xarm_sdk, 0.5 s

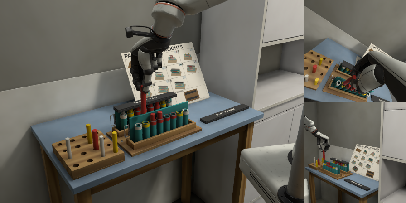R 365 460 1035, 1 1 -100, 97 25 2, 7, tips 22 52 176, 34 82 178, 9 80 178, -14 60 80, -31 59 72. Base. Camera -548 593 1357, 91 -16 -38, -18 -98 -1
arm.set_servo_cartesian([365.1, 459.9, 1034.6, 179.0, -0.6, 104.5])
arm.set_gripper_position(46)
arm.move_thumb(21.5, 52.2, 176.0)
arm.move_index(33.5, 82.0, 177.7)
arm.move_middle(9.1, 79.7, 177.8)
arm.move_ring(-14.0, 60.2, 79.6)
arm.move_little(-31.1, 59.2, 72.0)
base.move(0.0, 0.0, 0.0)

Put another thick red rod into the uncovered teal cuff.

arm.set_servo_cartesian([409.9, 373.1, 1017.6, 178.4, -0.3, 104.2])
arm.set_gripper_position(0)
arm.move_thumb(21.8, 64.5, 172.1)
arm.move_index(32.7, 75.9, 175.5)
arm.move_middle(8.7, 73.4, 174.8)
arm.move_ring(-14.2, 60.5, 79.4)
arm.move_little(-30.3, 58.9, 72.3)
base.move(-0.1, -0.1, 0.0)
